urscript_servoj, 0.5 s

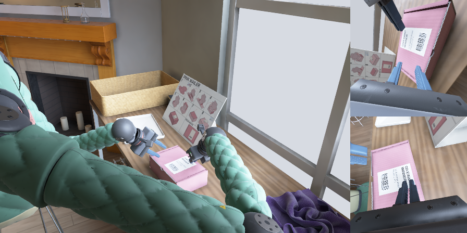R joints 67 41 -86 106 89 -51 -33, 710 -10 105, -1 61 -79, 100 1 0, 6. L joints 16 28 -45 135 -5 -95 -39, 604 85 130, 73 1 -68, -68 -1 -73, 35. Torso joints 719. Base. Camera 157 -824 796, 44 78 -45, 87 -50 0
servoj([1.1610, 0.7218, -1.4963, 1.8582, 1.5523, -0.8912, -0.5760]) # right
rq_move(240) # right
servoj([0.2784, 0.4870, -0.7809, 2.3572, -0.0880, -1.6514, -0.6777]) # left
rq_move(174) # left
set_torso([0.719])
set_base([0.000, 0.000, 0.0000])

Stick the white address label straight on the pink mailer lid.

servoj([1.2652, 0.8982, -1.4760, 1.9678, 1.6312, -1.0475, -0.6056]) # right
rq_move(88) # right
servoj([0.2871, 0.6565, -0.5211, 2.4083, 0.3241, -1.7306, -0.7467]) # left
rq_move(92) # left
set_base([0.000, 0.000, 0.0002])
